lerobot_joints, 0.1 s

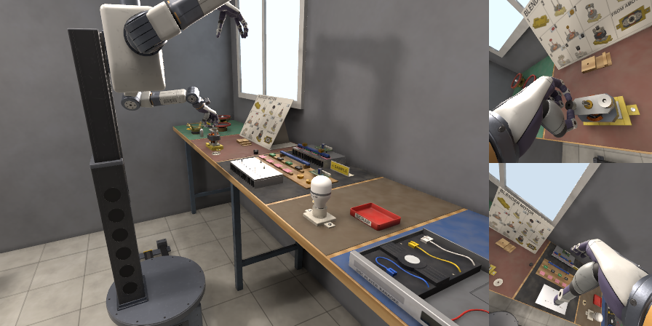R joints 117 13 -78 104 -97 102 -90, 449 47 1373, 0 0 -100, 100 0 0, 96, tips 15 -12 123, 21 106 124, 4 106 125, -13 107 122, -28 104 102. L joints -14 43 -6 118 10 -69 49, 432 375 913, 0 4 -100, -92 -38 -1, 7, tips 14 -31 106, 21 -63 108, 7 -44 69, -10 -41 63, -21 -40 56. Torso joints 846. Camera -48 -1209 1237, 38 87 -31, 91 -40 -3
{"right_j1.pos": 117.5, "right_j2.pos": 12.9, "right_j3.pos": -78.0, "right_j4.pos": 104.4, "right_j5.pos": -96.7, "right_j6.pos": 101.8, "right_j7.pos": -90.0, "right_grip.pos": 100, "right_thumb_x.pos": 14.9, "right_thumb_y.pos": -12.0, "right_thumb_z.pos": 123.1, "right_index_x.pos": 21.1, "right_index_y.pos": 105.6, "right_index_z.pos": 124.2, "right_middle_x.pos": 3.9, "right_middle_y.pos": 106.3, "right_middle_z.pos": 125.3, "right_ring_x.pos": -12.6, "right_ring_y.pos": 106.7, "right_ring_z.pos": 121.6, "right_little_x.pos": -28.1, "right_little_y.pos": 104.4, "right_little_z.pos": 102.2, "left_j1.pos": -13.6, "left_j2.pos": 42.8, "left_j3.pos": -5.7, "left_j4.pos": 118.3, "left_j5.pos": 10.3, "left_j6.pos": -69.5, "left_j7.pos": 49.0, "left_grip.pos": 7, "left_thumb_x.pos": 14.4, "left_thumb_y.pos": -31.3, "left_thumb_z.pos": 106.4, "left_index_x.pos": 20.7, "left_index_y.pos": -62.5, "left_index_z.pos": 107.6, "left_middle_x.pos": 6.5, "left_middle_y.pos": -44.3, "left_middle_z.pos": 69.1, "left_ring_x.pos": -9.8, "left_ring_y.pos": -41.0, "left_ring_z.pos": 62.9, "left_little_x.pos": -21.0, "left_little_y.pos": -40.5, "left_little_z.pos": 56.4, "t1.pos": 846.2}

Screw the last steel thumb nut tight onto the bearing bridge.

{"right_j1.pos": 117.4, "right_j2.pos": 12.8, "right_j3.pos": -78.0, "right_j4.pos": 104.4, "right_j5.pos": -96.7, "right_j6.pos": 101.7, "right_j7.pos": -90.1, "right_grip.pos": 100, "right_thumb_x.pos": 14.9, "right_thumb_y.pos": -12.0, "right_thumb_z.pos": 123.1, "right_index_x.pos": 21.1, "right_index_y.pos": 105.6, "right_index_z.pos": 124.3, "right_middle_x.pos": 3.9, "right_middle_y.pos": 106.3, "right_middle_z.pos": 125.3, "right_ring_x.pos": -12.6, "right_ring_y.pos": 106.7, "right_ring_z.pos": 121.6, "right_little_x.pos": -28.1, "right_little_y.pos": 104.3, "right_little_z.pos": 102.2, "left_j1.pos": -13.6, "left_j2.pos": 42.8, "left_j3.pos": -5.8, "left_j4.pos": 118.2, "left_j5.pos": 10.4, "left_j6.pos": -69.4, "left_j7.pos": 48.9, "left_grip.pos": 0, "left_thumb_x.pos": 12.6, "left_thumb_y.pos": -42.0, "left_thumb_z.pos": 102.3, "left_index_x.pos": 23.7, "left_index_y.pos": -52.5, "left_index_z.pos": 103.6, "left_middle_x.pos": 6.5, "left_middle_y.pos": -44.3, "left_middle_z.pos": 69.3, "left_ring_x.pos": -9.8, "left_ring_y.pos": -41.0, "left_ring_z.pos": 63.1, "left_little_x.pos": -20.7, "left_little_y.pos": -40.5, "left_little_z.pos": 56.4, "t1.pos": 846.2}
